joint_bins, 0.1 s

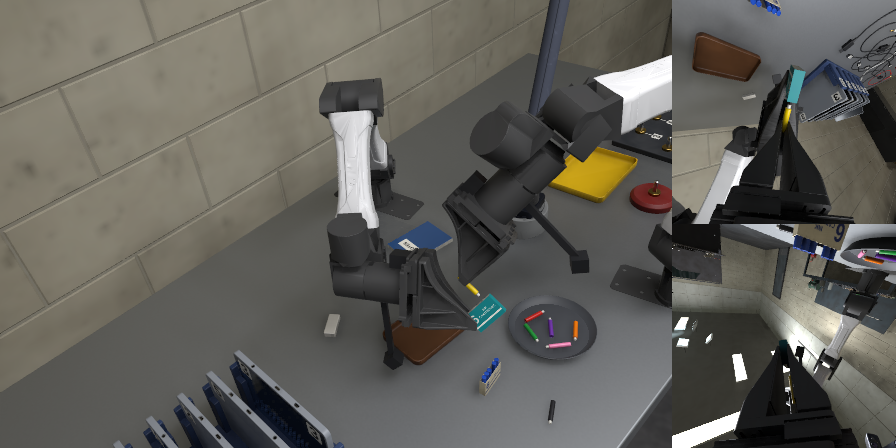R joints 31 33 111 -61 14 -16, 393 91 140, -29 96 3, -88 -25 -39, 9. L joints 38 -8 104 39 84 -42, 369 77 202, 49 -51 -71, 87 27 41, 6. Camera 909 357 792, -57 -54 -62, -59 79 -14

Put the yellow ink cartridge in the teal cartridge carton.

128 128 128 128 128 128 24 126 127 130 127 126 127 12
